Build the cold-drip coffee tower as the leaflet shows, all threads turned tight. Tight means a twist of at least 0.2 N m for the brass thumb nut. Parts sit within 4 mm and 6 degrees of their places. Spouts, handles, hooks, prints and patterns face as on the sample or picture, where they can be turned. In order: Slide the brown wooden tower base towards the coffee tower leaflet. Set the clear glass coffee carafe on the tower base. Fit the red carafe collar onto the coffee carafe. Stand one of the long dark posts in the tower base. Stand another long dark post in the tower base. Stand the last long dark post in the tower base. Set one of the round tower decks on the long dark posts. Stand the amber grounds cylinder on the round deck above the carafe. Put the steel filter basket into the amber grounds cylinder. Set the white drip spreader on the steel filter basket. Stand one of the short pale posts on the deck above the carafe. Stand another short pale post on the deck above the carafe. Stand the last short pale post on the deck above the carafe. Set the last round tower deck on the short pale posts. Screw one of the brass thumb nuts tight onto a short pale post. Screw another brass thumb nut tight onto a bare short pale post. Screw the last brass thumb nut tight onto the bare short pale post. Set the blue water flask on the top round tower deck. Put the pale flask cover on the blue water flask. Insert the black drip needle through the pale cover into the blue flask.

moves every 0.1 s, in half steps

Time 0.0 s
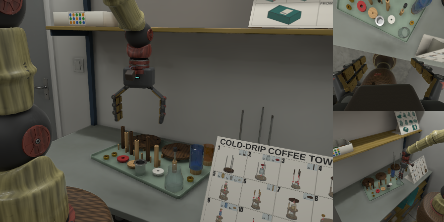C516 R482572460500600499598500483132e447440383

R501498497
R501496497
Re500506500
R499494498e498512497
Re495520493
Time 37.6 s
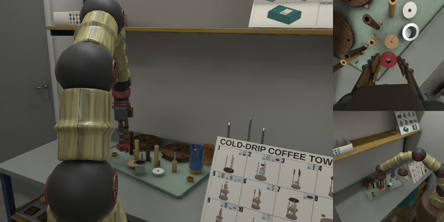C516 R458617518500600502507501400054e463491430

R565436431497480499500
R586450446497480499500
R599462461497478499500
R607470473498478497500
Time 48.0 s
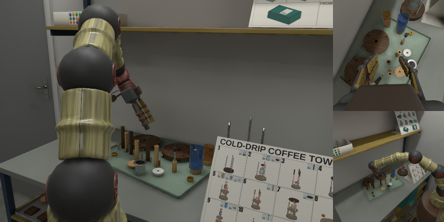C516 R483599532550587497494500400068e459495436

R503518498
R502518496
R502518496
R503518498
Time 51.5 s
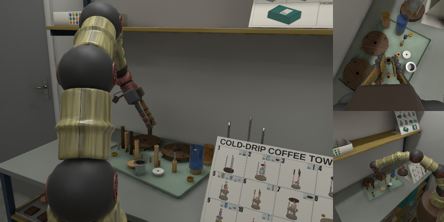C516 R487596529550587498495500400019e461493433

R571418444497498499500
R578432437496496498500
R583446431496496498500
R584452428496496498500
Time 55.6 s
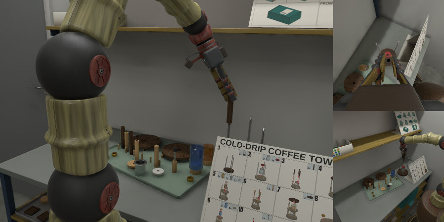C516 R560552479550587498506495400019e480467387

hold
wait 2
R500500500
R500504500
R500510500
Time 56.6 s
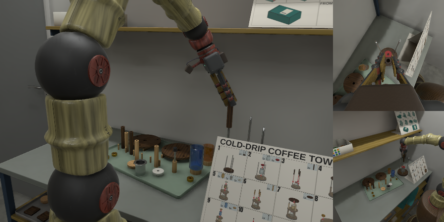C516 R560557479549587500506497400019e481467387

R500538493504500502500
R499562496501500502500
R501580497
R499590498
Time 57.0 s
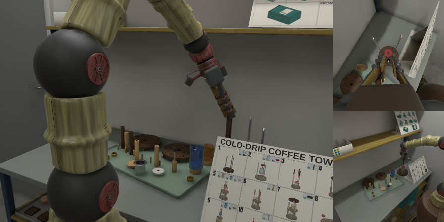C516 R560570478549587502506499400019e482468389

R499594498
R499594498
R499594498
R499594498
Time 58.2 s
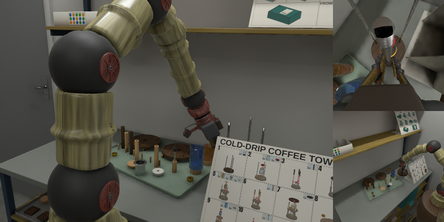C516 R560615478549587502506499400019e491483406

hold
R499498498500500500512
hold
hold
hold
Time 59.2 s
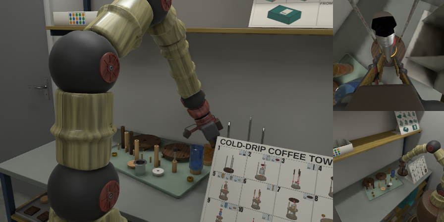C516 R560615478549587502506499400031e491483407

hold
R491484497500500500505e491506494
R479470498e481498484
R463452496e474486476
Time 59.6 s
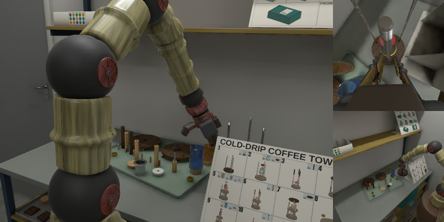C516 R558612478549587502506499400031e489483404

R452436497e469472473
R440430500500496500500
R431428509500492500500
R425436525500480500500
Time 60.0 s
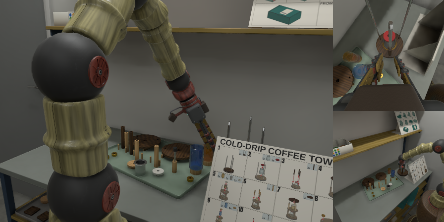C516 R545598479549587505510499401036e482476396

R422448542498470501500
R421464554498464501500
R425476561498462501500
R429484566501460502500
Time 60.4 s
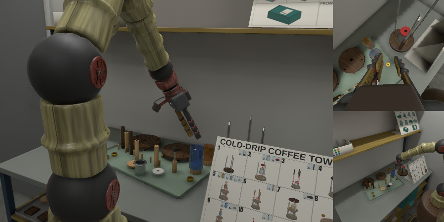C516 R529591491547587516535499406036e476473393

R430486567501458502500
R430488567501458502500
R430488567501460502500
R430486567501460502500
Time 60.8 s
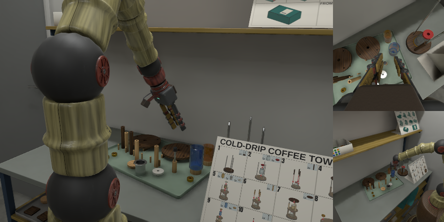C516 R514588505540587529560499420036e473473395

R430484567501458502500
R430482567501458502500
R429480566501458502500
R428482564501458502500
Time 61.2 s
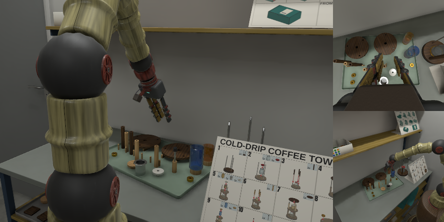C516 R499585519529587539581499441036e471473399

R429482563503460501500
R428484564503460501500
R429484566501458502500
R428488564501458502500
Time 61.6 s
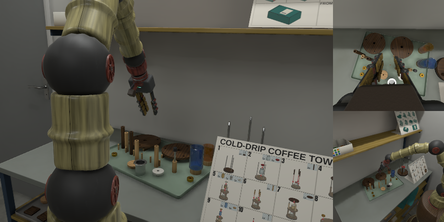C516 R484582533517587546594499467036e469474405

R428490564501458502500
R428494564503458501500
R428498564503460501500
R429506563503460501500
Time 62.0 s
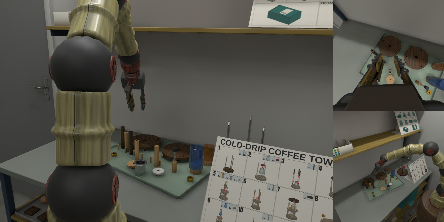C516 R468582546504587549600499494036e467478413

R430512565501458502500
R431522562501458502500
R434534560501460502500
R443550551504464502500
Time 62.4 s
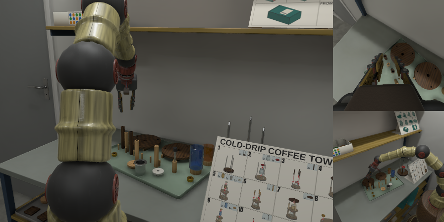C516 R454588559489587548597500523036e465485426

R453564542504468502500
R469566526503478501500
R486558515501486502500
R496540505
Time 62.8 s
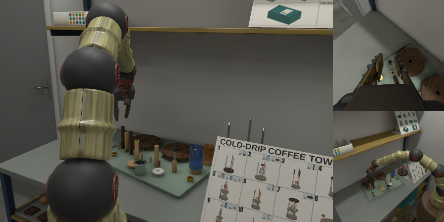C516 R448601564482587546593500536036e464494435

R502524499
R501510497
hold
hold
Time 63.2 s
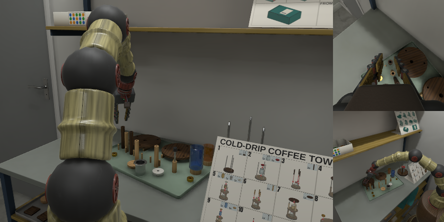C516 R448604565482587546593500536036e464496437

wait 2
R502496496
R504496495
hold
R505496497
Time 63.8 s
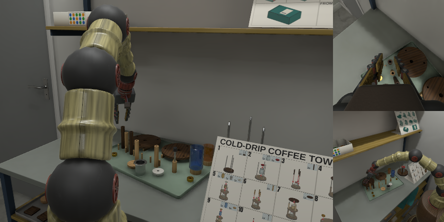C516 R448604564482587546593500536036e465496437

hold
hold
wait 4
R506508498
R510524500
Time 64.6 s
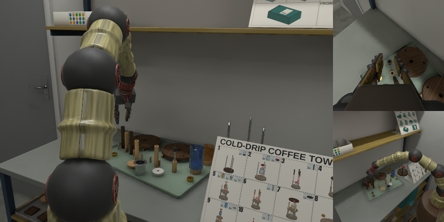C516 R449605564482587546593500536036e465496437

R508540502
R504544499
R502546496
R502544496
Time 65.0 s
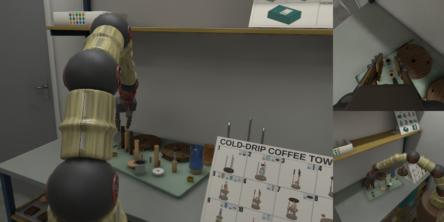C516 R449616565482587546593500536036e465500440

R501534497
R502522499
hold
hold
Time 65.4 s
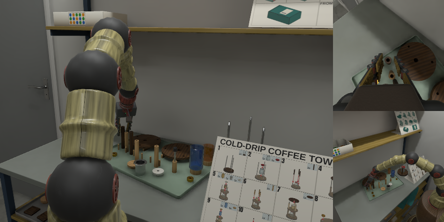C516 R449620565482587546593500536036e465503442

hold
hold
R502498499502500499474
hold
hold
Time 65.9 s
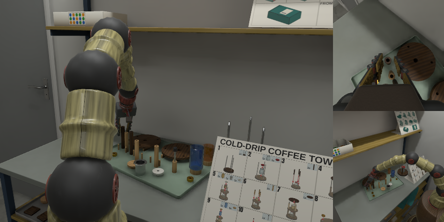C516 R450620565482587547593500536035e465503442

hold
R502496496
hold
hold
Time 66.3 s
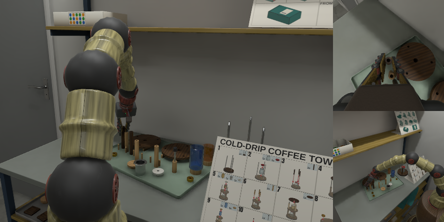C516 R450620565482587547593500536019e465503442

hold
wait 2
R501482497
R501466497
R502448496
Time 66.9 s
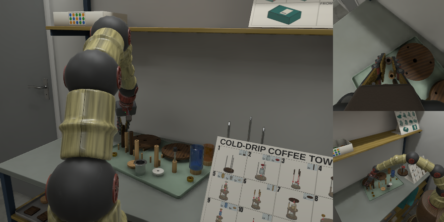C516 R449618565482587547593500536019e465502441

R504442495
R513442501
R528450505
R557454505
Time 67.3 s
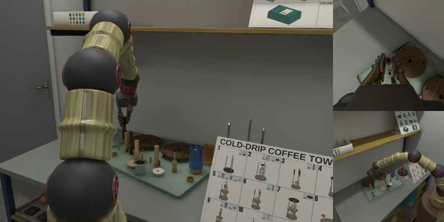C516 R452607565482587547593499536019e466498438

R584452498
R601452484
R605456469501498502500
R602462457504496502500
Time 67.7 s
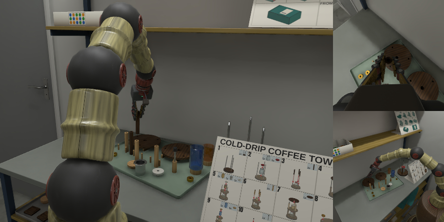C516 R471598563481586547593500537019e475494434

R599464449508494502500
R595470440511492502500
R593470434511490502500
R592470432509490503500
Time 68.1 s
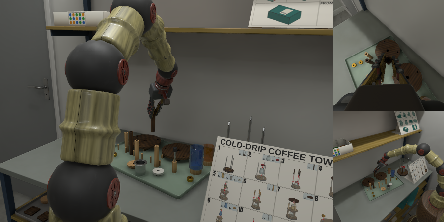C516 R491592552477582552591499542019e484488423

R589470432509490503500
R587472428509490503500
R586472427507490503500
R584472425507490503500
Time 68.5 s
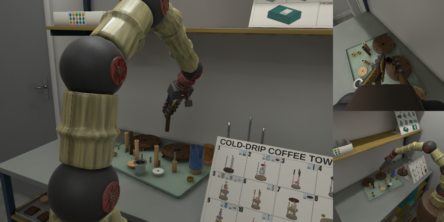C516 R509586537471578556588498548019e491484412

R584470425506490501500
R583470423503490501500
R581468423502490499500
R579470421500490500500
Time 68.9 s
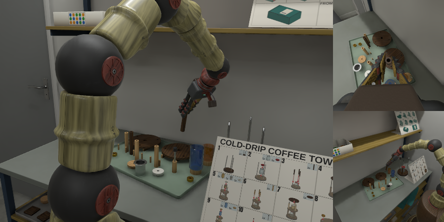C516 R527580522466575556584497554019e497482403

R579468421499490498500
R578466422498490497500
R578464422497490495500
R576462424494490495500
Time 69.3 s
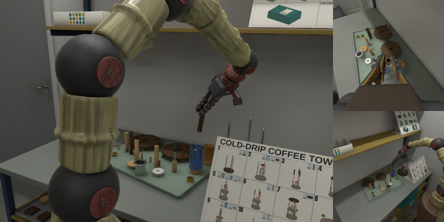C516 R544574506463576554580497560019e502480397

R575460422494490495500
R576458424493490493500
R576456424492490491500
R574452425490490492500
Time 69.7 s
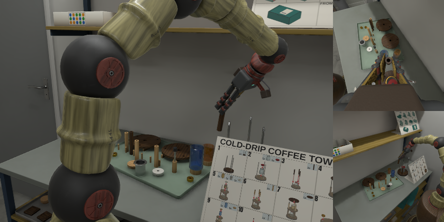C516 R560566490463579548575496566019e508479392

R572448424490490492500
R571444427490490490500
R570444428490492490500
R564446434492494491500
